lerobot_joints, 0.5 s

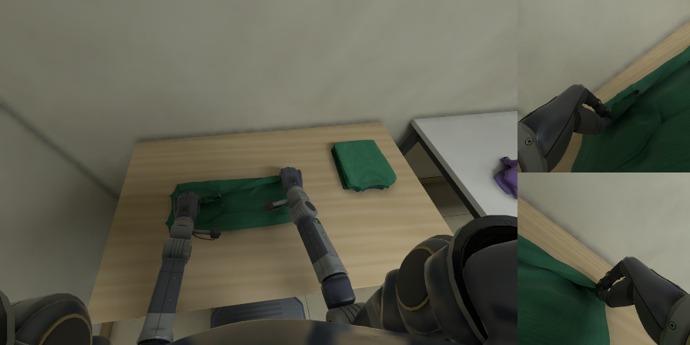R joints 34 -5 -39 76 -54 -7 52, 537 -159 831, 52 -1 -86, 86 0 52, 0, tips 16 40 125, 22 52 126, 7 50 126, -12 47 121, -28 49 109. L joints 5 -18 -5 88 -20 -2 19, 464 183 840, 52 0 -85, -85 0 -52, 0, tips 16 -39 125, 21 -51 126, 8 -51 126, -13 -47 122, -28 -49 109. Torso joints 699. Base. Camera 102 -8 1547, 55 -6 -83, -11 -99 0
{"right_j1.pos": 34.3, "right_j2.pos": -4.6, "right_j3.pos": -38.7, "right_j4.pos": 76.0, "right_j5.pos": -53.7, "right_j6.pos": -6.6, "right_j7.pos": 52.3, "right_grip.pos": 0, "right_thumb_x.pos": 16.5, "right_thumb_y.pos": 39.6, "right_thumb_z.pos": 124.6, "right_index_x.pos": 22.4, "right_index_y.pos": 51.9, "right_index_z.pos": 126.2, "right_middle_x.pos": 6.7, "right_middle_y.pos": 50.1, "right_middle_z.pos": 126.0, "right_ring_x.pos": -12.4, "right_ring_y.pos": 47.1, "right_ring_z.pos": 121.3, "right_little_x.pos": -28.0, "right_little_y.pos": 49.3, "right_little_z.pos": 109.3, "left_j1.pos": 4.8, "left_j2.pos": -17.9, "left_j3.pos": -5.4, "left_j4.pos": 88.3, "left_j5.pos": -20.3, "left_j6.pos": -2.2, "left_j7.pos": 18.7, "left_grip.pos": 0, "left_thumb_x.pos": 16.1, "left_thumb_y.pos": -38.6, "left_thumb_z.pos": 125.0, "left_index_x.pos": 21.4, "left_index_y.pos": -50.7, "left_index_z.pos": 125.8, "left_middle_x.pos": 8.3, "left_middle_y.pos": -50.6, "left_middle_z.pos": 125.7, "left_ring_x.pos": -12.9, "left_ring_y.pos": -46.6, "left_ring_z.pos": 121.8, "left_little_x.pos": -27.9, "left_little_y.pos": -49.1, "left_little_z.pos": 109.3, "t1.pos": 698.6, "forward.pos": 0.0, "left.pos": 0.0, "turn_left.pos": 0.0}

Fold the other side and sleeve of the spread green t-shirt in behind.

{"right_j1.pos": 28.7, "right_j2.pos": -4.1, "right_j3.pos": -33.7, "right_j4.pos": 77.1, "right_j5.pos": -41.3, "right_j6.pos": -8.7, "right_j7.pos": 40.8, "right_grip.pos": 0, "right_thumb_x.pos": 16.6, "right_thumb_y.pos": 45.6, "right_thumb_z.pos": 119.6, "right_index_x.pos": 20.9, "right_index_y.pos": 53.4, "right_index_z.pos": 124.2, "right_middle_x.pos": 4.4, "right_middle_y.pos": 57.6, "right_middle_z.pos": 124.5, "right_ring_x.pos": -13.4, "right_ring_y.pos": 62.2, "right_ring_z.pos": 122.4, "right_little_x.pos": -30.0, "right_little_y.pos": 64.3, "right_little_z.pos": 110.3, "left_j1.pos": 1.2, "left_j2.pos": -17.7, "left_j3.pos": -2.9, "left_j4.pos": 89.3, "left_j5.pos": -19.0, "left_j6.pos": -4.5, "left_j7.pos": 18.9, "left_grip.pos": 0, "left_thumb_x.pos": 16.6, "left_thumb_y.pos": -46.1, "left_thumb_z.pos": 119.0, "left_index_x.pos": 21.0, "left_index_y.pos": -54.2, "left_index_z.pos": 124.3, "left_middle_x.pos": 4.3, "left_middle_y.pos": -57.6, "left_middle_z.pos": 123.7, "left_ring_x.pos": -13.9, "left_ring_y.pos": -62.2, "left_ring_z.pos": 122.8, "left_little_x.pos": -29.9, "left_little_y.pos": -64.6, "left_little_z.pos": 110.3, "t1.pos": 698.6, "forward.pos": 0.0, "left.pos": 0.0, "turn_left.pos": 0.0}
